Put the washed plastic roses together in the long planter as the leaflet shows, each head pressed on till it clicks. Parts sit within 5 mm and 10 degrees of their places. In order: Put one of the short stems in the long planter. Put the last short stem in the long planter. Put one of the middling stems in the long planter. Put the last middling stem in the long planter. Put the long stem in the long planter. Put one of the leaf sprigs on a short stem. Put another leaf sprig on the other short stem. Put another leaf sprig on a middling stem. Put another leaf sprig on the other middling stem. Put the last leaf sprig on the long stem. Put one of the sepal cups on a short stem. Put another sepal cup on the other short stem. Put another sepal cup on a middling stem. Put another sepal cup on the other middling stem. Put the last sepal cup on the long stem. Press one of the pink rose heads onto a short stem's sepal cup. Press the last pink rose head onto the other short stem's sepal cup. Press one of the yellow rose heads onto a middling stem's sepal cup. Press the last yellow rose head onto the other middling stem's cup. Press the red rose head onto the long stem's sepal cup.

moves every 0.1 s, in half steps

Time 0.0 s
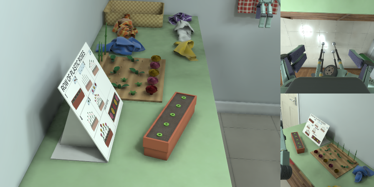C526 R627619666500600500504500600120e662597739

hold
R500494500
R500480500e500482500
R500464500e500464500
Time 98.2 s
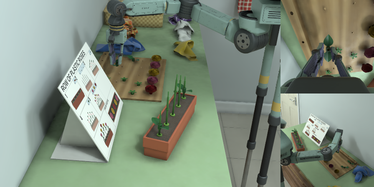C526 R476676693500600501597501476020e558621734

R523470404500480500500e482488477
R523470404499480498500e478492472
R525468403497478499500
R529468402497478499500
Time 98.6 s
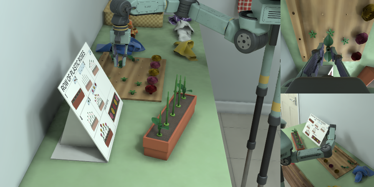C526 R482669673500600500600500491020e553619728

R530468405500478500500
R533470407500478500500
R538468409499478498500
R541468410499478498500
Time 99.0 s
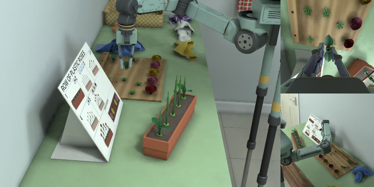C526 R489662652500600500600500508020e549614720

R545468410500478500500
R546470416500480500500
R552468416499480498500
R557468416499478498500
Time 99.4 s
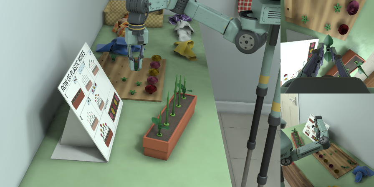C526 R500655633500600501597500524020e545610711

R560468419498478501500
R561470423498478501500
R562468425499478498500
R566468423499478498500
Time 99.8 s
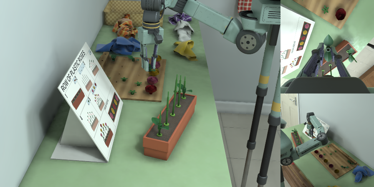C526 R513648616500600500592500540020e542606701

R566470423500480500500
R561470427500480500500
R556472436499482498500
R544478449499486498500
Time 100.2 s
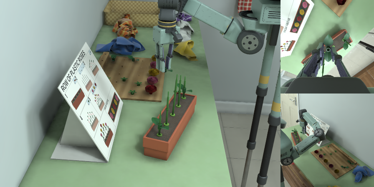C526 R525643603500600500586500551020e540601689

R532484463500490500500
R521492476500494500500
R509496490
R503498497497498499500
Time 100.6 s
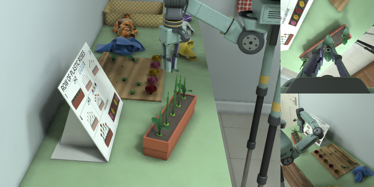C526 R530640597500600500583500556020e540600684

R500500500
R500502500500500500500
hold
hold
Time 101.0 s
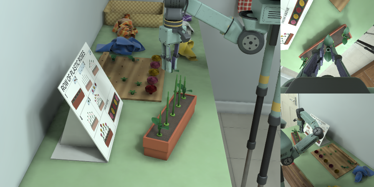C526 R530641597500600500583500556020e540600684

hold
R513500499
R527502498
R535504496
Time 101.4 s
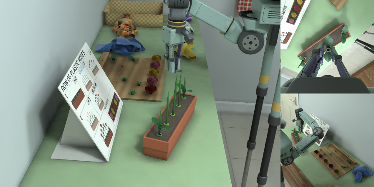C526 R534641596500600500583500556020e540600684

R535504496
R528502495
R520502496
R512508497
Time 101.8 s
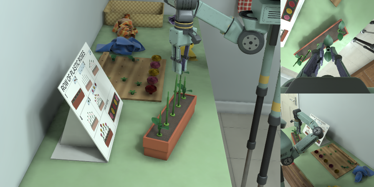C526 R539642596500600500583500556020e541599684

R504514500
R500520500
R498522501
R500520500
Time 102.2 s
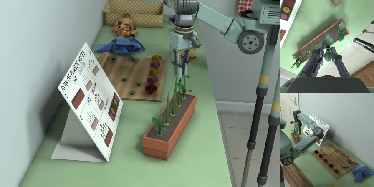C526 R540646596500600500583500556020e540600685

R500518500
R500516500
R500512500
R500506500
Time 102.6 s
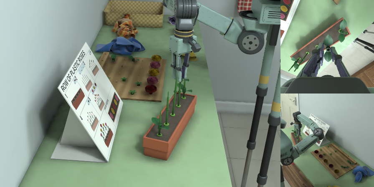C526 R540649596500600500583500556020e539602685

R500502500
hold
hold
R500514500
R500528500
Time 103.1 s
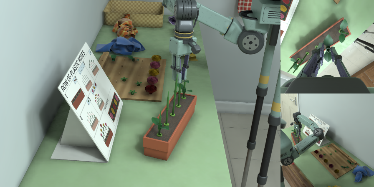C526 R540651596500600500583500556020e539603685

R500534500
R500536500
R498528501
R500520500
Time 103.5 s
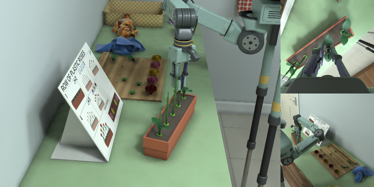C526 R540658596500600500583500556020e538606685

R500512500
R500506500500500500512
hold
hold
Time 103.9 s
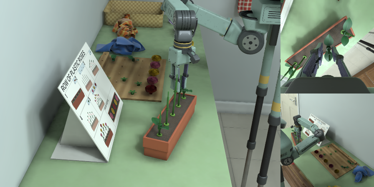C526 R540659596500600500583500556031e538606686

hold
hold
hold
hold
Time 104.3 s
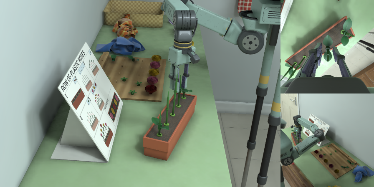C526 R540659596500600500583500556032e538606686

hold
hold
hold
R500474500
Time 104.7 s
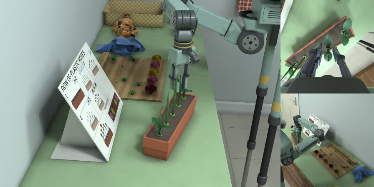C526 R540659596500600500583500556032e538606686

R500446500
R500430500
R498430505
R491450532
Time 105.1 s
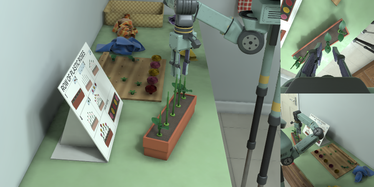C526 R539644597500600500583500556032e540601685

R481476564
R473504587500498500500
R468520597
R469526599502498499500
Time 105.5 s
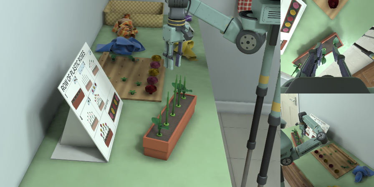C526 R533645616500600499582501557032e543603701

R468528602502498499500
R468526602
R468526602502498499500
R470528601e548516580
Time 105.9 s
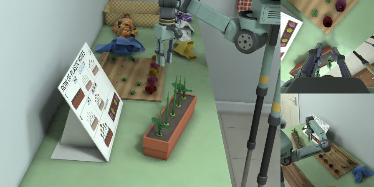C526 R527651638500600500581500558032e550611720

R470528601500498500500e559500575
R469524599
R467526600503498501500
R467528600502498499500e557504554
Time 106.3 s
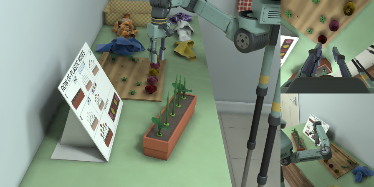C526 R520657660500600500580500559032e562614736

R469526599e561492549
R469524604501498502500
R469526599
R468528602
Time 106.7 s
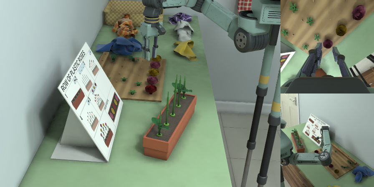C526 R513663682500600499580500560032e574616746

R469526599502498499500
R468526602
R469528599
R469528599501498502500
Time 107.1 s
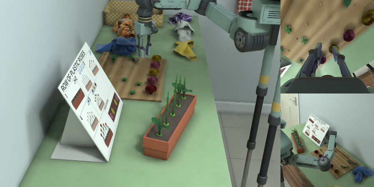C526 R507669704500600500579500561032e581622751

R469526599
R469524599
R468526602502498499500
R468528597
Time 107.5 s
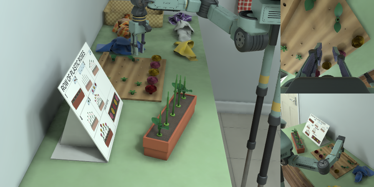C526 R501674723501600499578500562032e585626754

R468526597501498502500
R472522585
R477518570
R484514550503498501500
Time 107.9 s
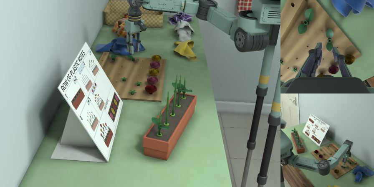C526 R495679742500600499578500563032e584629754

R489508532
R495502513
R497500503
hold
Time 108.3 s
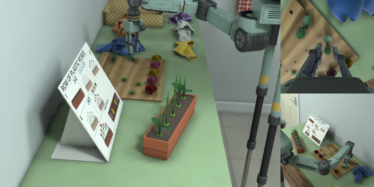C526 R494680747500600500577500564032e583630753

hold
hold
R500514496
R500532494
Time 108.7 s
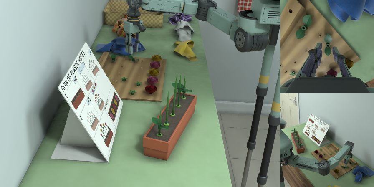C526 R494682746500600500577500564032e583630754

R500542496
R501542497
R500534500
R500522500
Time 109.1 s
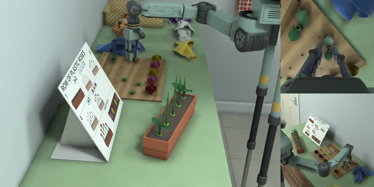C526 R494690746500600500577500564032e584634754

R500510500
hold
hold
R500500500500500500482
hold
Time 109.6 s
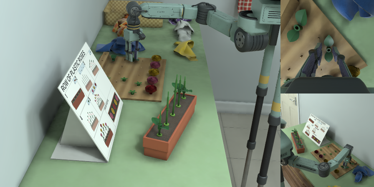C526 R494691746500600500577500564030e584635754

hold
hold
hold
hold
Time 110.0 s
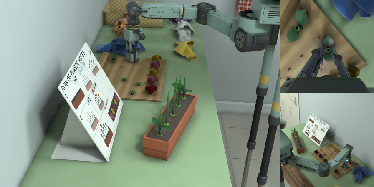C526 R494691746500600500577500564020e584635754

hold
hold
R500474496
R501450487
R507442458
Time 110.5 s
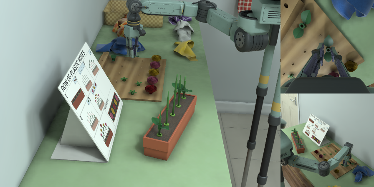C526 R494684743500600500577500564020e584632754

R509450427500502500500
R511462407
R512470398
R514474393499502498500
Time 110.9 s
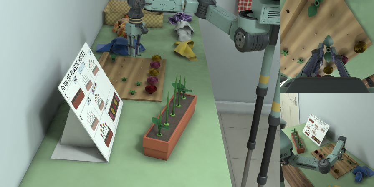C526 R497676722499600501578500563020e582627752

R515474394e472488484
R512474393497502499500e469494482
R512474393e465488478
R514472393
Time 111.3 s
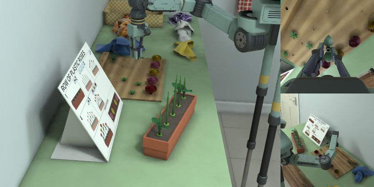C526 R500670699500600500579500562020e575624748

R514474393
R512474393500502500500
R512474393
R514472393498502501500
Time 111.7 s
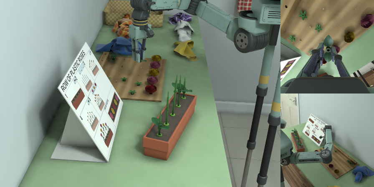C526 R502665679500600501579500561020e566619740

R514474393
R514474393497502499500
R514474391
R514472391500502500500
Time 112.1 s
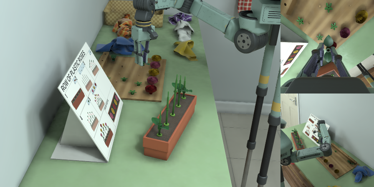C526 R505658652500600500580500560020e555613728

R514474393
R513474395
R514474393
R513474395498502501500
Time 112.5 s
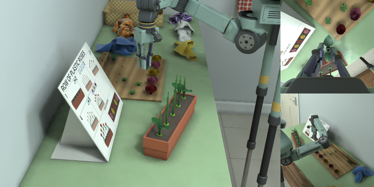C526 R508652628500600501581500559020e546608712

R512474393
R512474393498502501500
R514474393
R514474393500502500500
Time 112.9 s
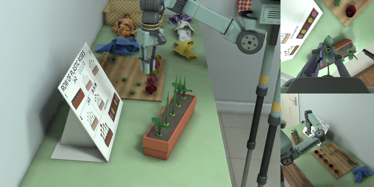C526 R511646605500600500581500558020e540604691

R515474394
R514474393498502501500
R512472393
R512474393
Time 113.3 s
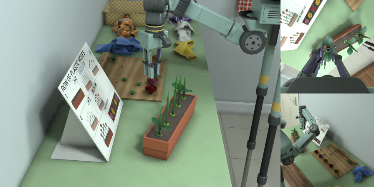C526 R514640582501600500582499557020e539601668

R513476395499502503500
R513484406
R509494423
R504510453
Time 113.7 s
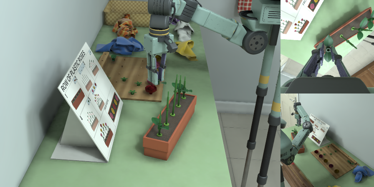C526 R517638563500600500583499556020e543601647

R499522483
R497518499
hold
hold
hold
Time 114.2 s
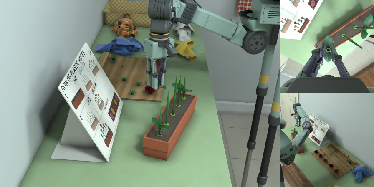C526 R517641562500600500583500556020e543602646

R500500500
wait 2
R513502499
R527504498
R535502496
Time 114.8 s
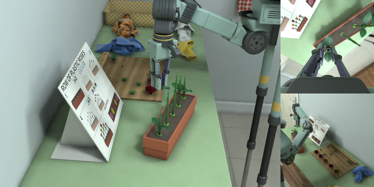C526 R520641561500600500583500556020e542602646

R535502496
R527504498
R519504499
R511506500
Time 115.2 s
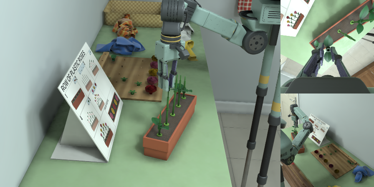C526 R526642561500600500583500556020e542601647

R504512500
R500520500
R498522501
R500520500
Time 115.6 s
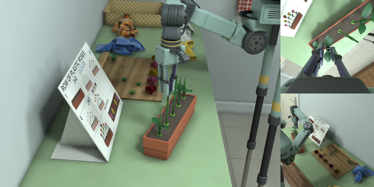C526 R526646561500600500583500556020e541603648

R500518500
R499516498
R500514500
R500510500
